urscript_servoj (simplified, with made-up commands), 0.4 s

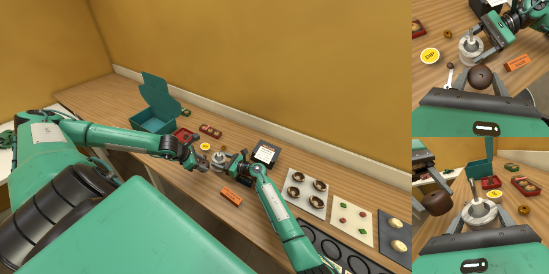R joints 33 -7 -52 64 -89 45 -75, 544 289 58, -2 97 -25, 100 3 0, 73. L joints 15 82 -47 130 -132 33 20, 452 311 101, 51 -40 -76, -62 -79 0, 55. Torso joints 775. Base. Head 37 44. Camera 121 53 689, 57 42 -70, 60 -80 0
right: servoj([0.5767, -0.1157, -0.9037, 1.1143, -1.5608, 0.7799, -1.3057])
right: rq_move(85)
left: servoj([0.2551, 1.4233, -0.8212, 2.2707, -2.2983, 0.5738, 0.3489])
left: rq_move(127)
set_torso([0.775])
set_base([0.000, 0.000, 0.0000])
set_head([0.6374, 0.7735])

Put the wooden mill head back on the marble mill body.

right: servoj([0.5767, -0.1146, -0.9031, 1.1183, -1.5599, 0.7795, -1.3054])
right: rq_move(104)
left: servoj([0.4728, 1.3620, -0.7585, 2.3165, -2.1720, 0.8461, 0.4426])
left: rq_move(147)
set_base([0.000, 0.000, -0.0003])
